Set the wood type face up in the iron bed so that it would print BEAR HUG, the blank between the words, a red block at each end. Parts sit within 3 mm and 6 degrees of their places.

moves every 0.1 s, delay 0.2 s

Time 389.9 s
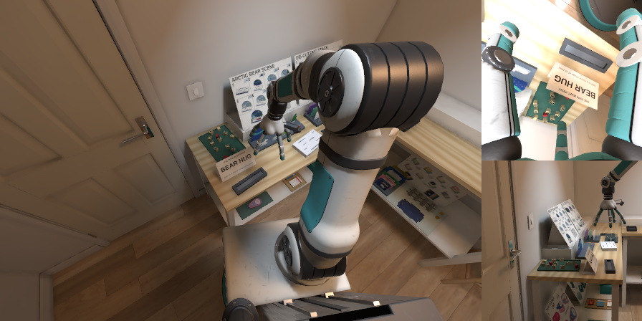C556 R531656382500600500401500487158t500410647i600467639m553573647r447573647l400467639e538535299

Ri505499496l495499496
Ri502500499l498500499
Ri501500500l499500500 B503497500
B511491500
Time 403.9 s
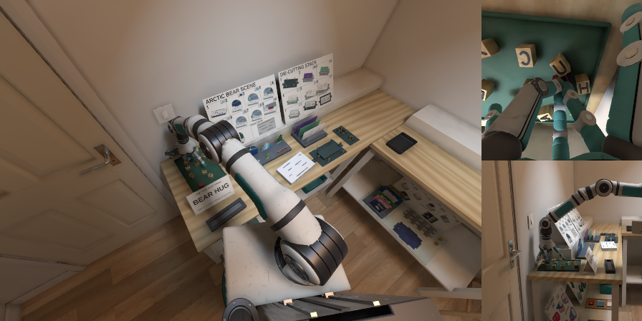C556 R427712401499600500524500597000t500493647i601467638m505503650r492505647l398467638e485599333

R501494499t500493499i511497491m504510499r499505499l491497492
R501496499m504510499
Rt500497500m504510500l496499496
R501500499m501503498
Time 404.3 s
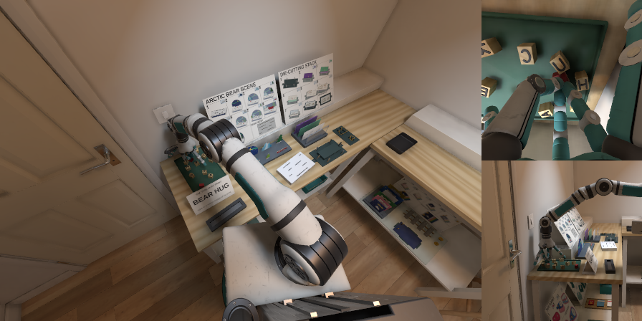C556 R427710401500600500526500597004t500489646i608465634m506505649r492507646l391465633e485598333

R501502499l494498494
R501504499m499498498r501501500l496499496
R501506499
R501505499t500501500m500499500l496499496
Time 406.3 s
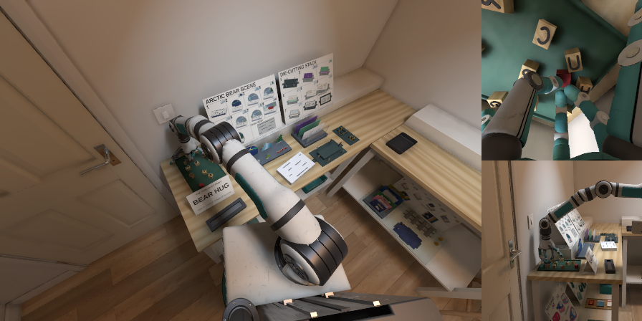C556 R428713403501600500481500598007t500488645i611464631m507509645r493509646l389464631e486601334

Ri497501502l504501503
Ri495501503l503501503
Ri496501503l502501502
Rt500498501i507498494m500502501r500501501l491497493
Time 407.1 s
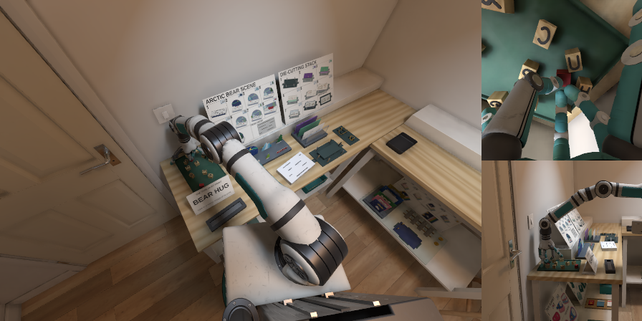C556 R429713403501600500481500598007t500489645i610464632m508509645r493509646l390464632e486601334

R501489499500501501500r489515501
R502494499500504501500l499500499
R502497499500508500500m503504500r497504500
R503498499500514500500
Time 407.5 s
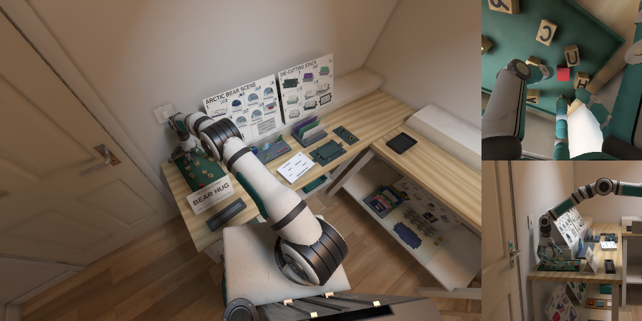C556 R428709403500600500482500598048t500468647i612464629m518525646r482525647l388463630e486598334

R503499499500517500500
R503499499500519500500
R503499499500519500500
R503499499500519500500
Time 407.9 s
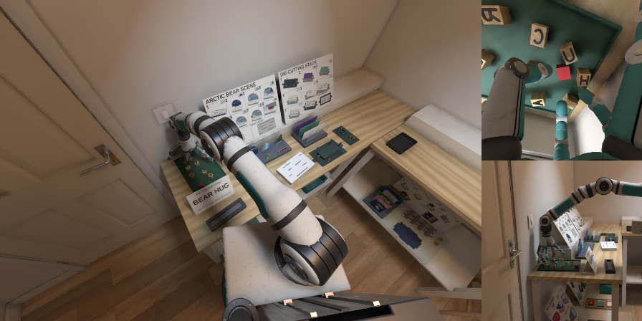C556 R429709403500600500503500600052t500466647i613463629m520528647r480528647l387463629e487597334

R503499499501518500500
R502499498501514500500
R502499498500510501500
hold
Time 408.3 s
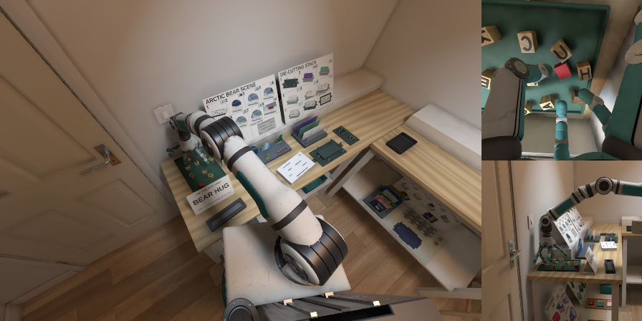C556 R430709403500600500530499595052t500466647i613463629m520528647r480528647l387463629e487596334

hold
R501499499500500500500
R501502499
R501505500500499500500
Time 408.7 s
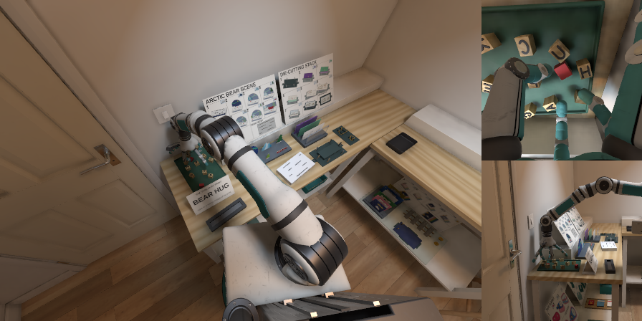C556 R430709403500600500536500593052t500466647i613463629m520528647r480528647l387463629e487596334

R501509500
R501511499
R501511498
R501508499
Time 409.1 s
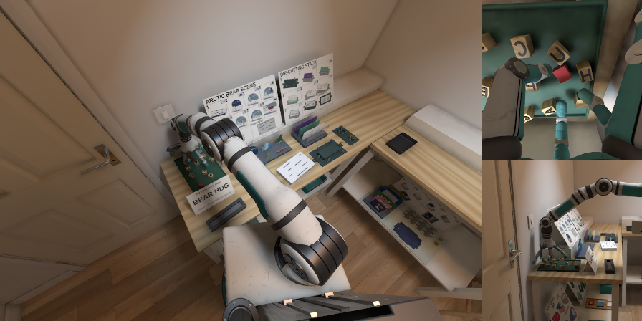C556 R430712403500600500535500594052t500466647i613463629m520528647r480528647l387463629e487598334

R501504500
hold
hold
hold
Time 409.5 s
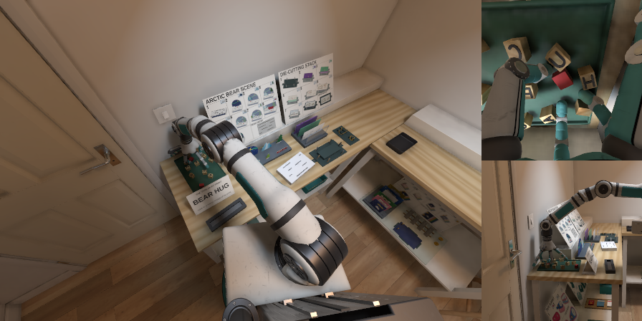C556 R430716403500600500535500594052t500466647i613463629m520528647r480528647l387463629e486601335

Rt500505500m498497500r502497500
Rt500508500m496494500r504494500
Rt500511500m494492500r506492500
Rt500511500m493491500r507490500
Rt500512500m493490500r507490500
Rt500506500m494491500r504495500
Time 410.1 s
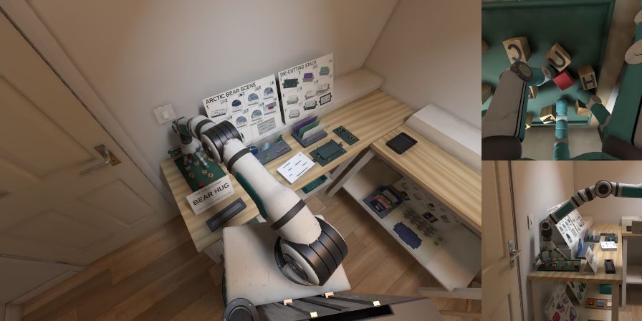C556 R430716403500600500535500594041t500473647i613463629m517523647r483523647l387463629e486601335

Rt500505499m497495499r504495499
Rt500504498m498497498r501498499l500500501
Rt500507497i496501504m498496497r502497498l503501503
Rt500506497i495502505l505502504
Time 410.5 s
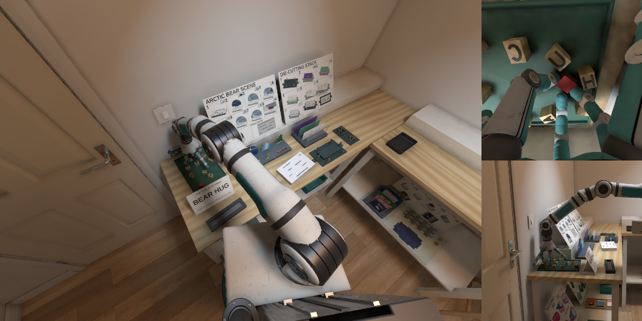C556 R430715403500600500535500594023t500482648i613463629m512517648r489515647l387463629e486601335

Ri494502505l506502505
Ri495502504l506502505
hold
Rt500503498i495502504l505502504
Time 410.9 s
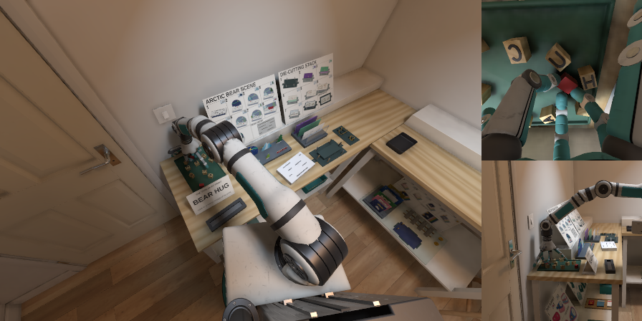C556 R430716403500600500535500594020t500484647i608465633m512518648r491513645l392465633e486601335

Ri494502504l506502504
R501496499
R501491499
R501484499m497494497
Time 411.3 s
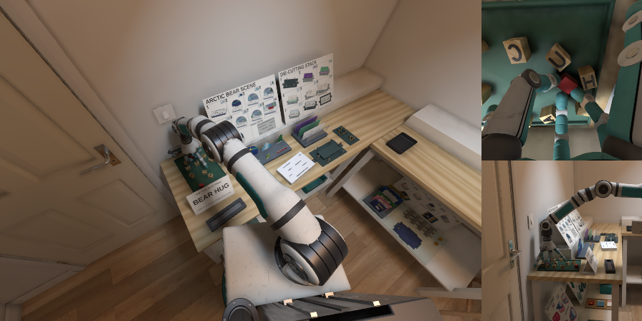C556 R430716403500600500535500594020t500483647i603467637m512518648r491512645l397467637e486601335

R501479499
R504473492
R508469480500501499500
R512465467500503500500
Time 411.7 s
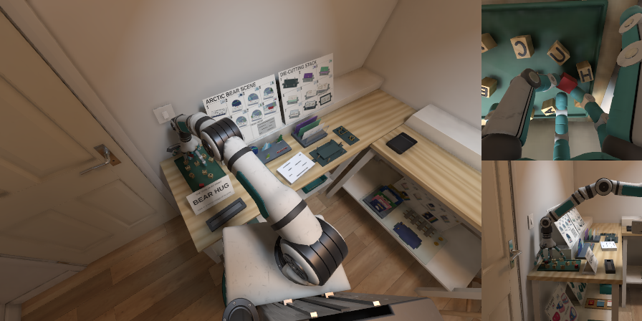C556 R430710403500600500535500594020t500483647i600468639m512517647r491512645l400468639e487597334

R517464455500504500500
R521465448500504500500
R521468445499505499500
R521472444499506499500
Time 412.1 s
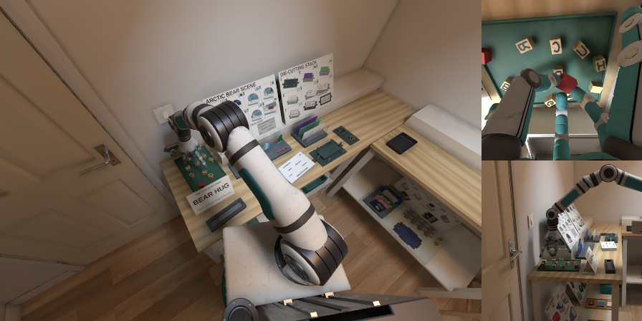C556 R435697390500600501538500592020t500483647i600468639m512517647r491512645l400468639e490576326

R522476443499508500500
R524480440499509500500
R524484439499510499500
R524489439499511499500
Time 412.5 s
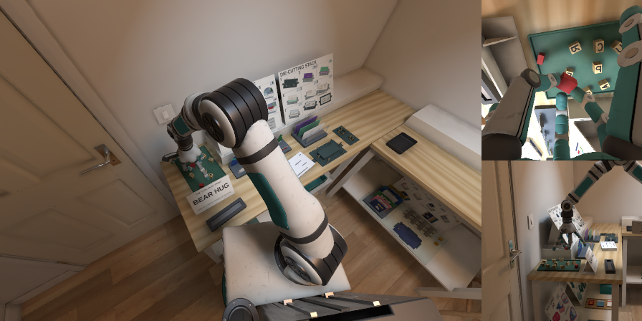C556 R443685367500600501546500589020t500483647i600468639m512517647r491512645l400468639e498554312

R524493439499512500500
R525498439500513500500
R525504439500514500500
R524512441499515500500
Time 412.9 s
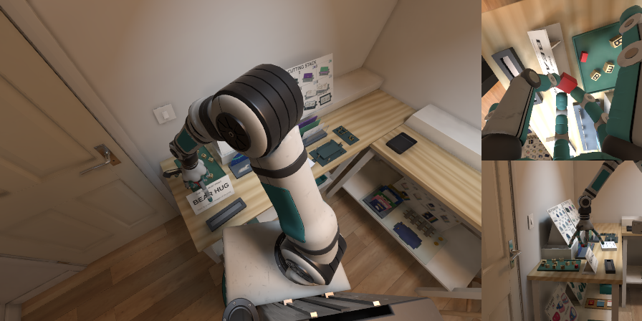C556 R453680341500600501560500580020t500483647i600468639m512517647r491512645l400468639e506542297

R523521445499517500500
R522530452499518499500
R520538461499519500500
R520540470499518500500
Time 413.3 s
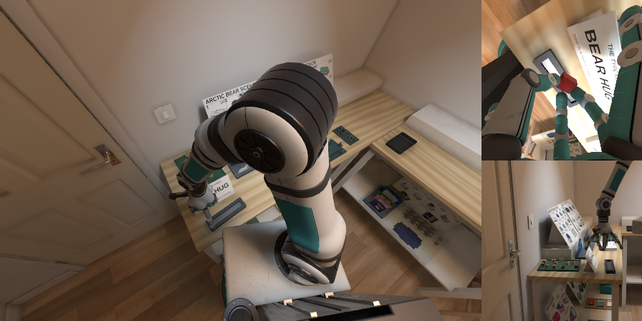C556 R463685316500600501577500564020t500483647i600468639m512517647r491512645l400468639e510537287

R522537477500516500500
R518530485500512500500
R509521493
R503512499
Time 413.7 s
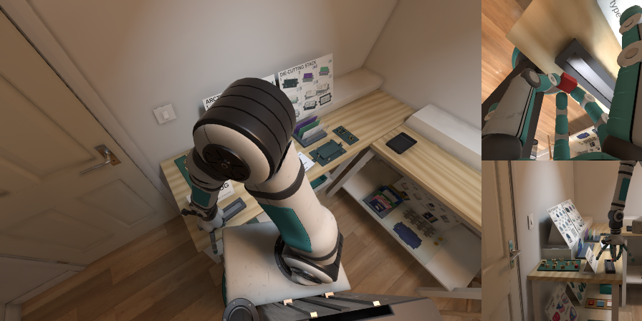C556 R471702302501600501591499542020t500483647i600468639m512517647r491512645l400468639e500542288

R501505500
R501501500500500501500
hold
hold
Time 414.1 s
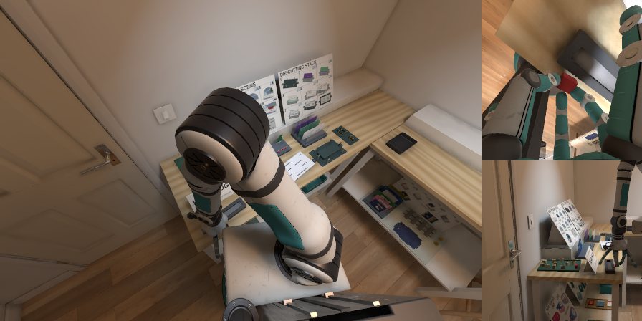C556 R474708301501600500593499538020t500483647i600468639m512517647r491512645l400468639e494546291

hold
R500503500500505500500
R500508500500509500500
R500508500500507500500
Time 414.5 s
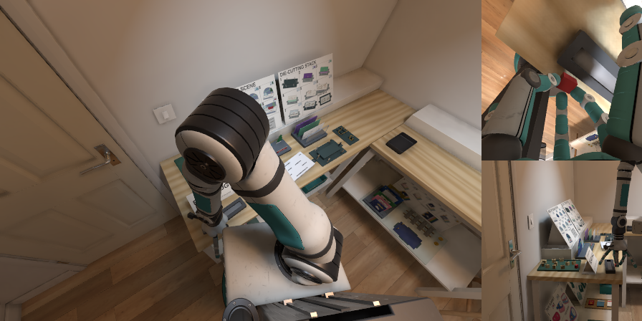C556 R473708301500600500593500537020t500483647i600468639m512517647r491512645l400468639e494546291

R501505500
R502502499
R502502498
R502503498
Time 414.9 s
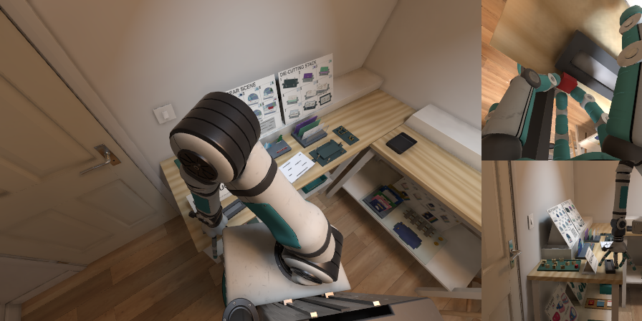C556 R473711301500600500596500529020t500483647i600468639m512517647r491512645l400468639e491549292

R502503498
R502503498
R502503499
R501504500
